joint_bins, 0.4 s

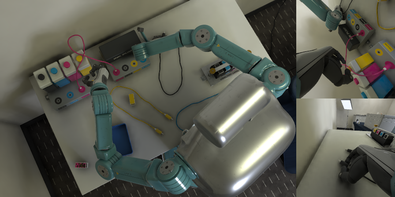R joints 88 -1 -113 54 -110 109 21, 560 -170 -3, 43 -38 -82, -65 -76 0, 5, tips 18 33 107, 18 61 108, 6 43 75. L joints 49 33 -21 118 40 -79 -60, 598 219 192, 78 30 -55, -24 95 17, 11, tips 17 -29 106, 18 -66 108, 7 -43 74. Torso joints 258. Base. Camera 184 260 1407, 14 -12 -98, -67 -74 0

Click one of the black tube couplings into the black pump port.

128 128 128 128 128 128 128 0 129 135 124 130 121 124 128 128 126 128 128 128 128 128 128 128 28 128 128 128 128 128 128 128 128 128 128 128 128 128
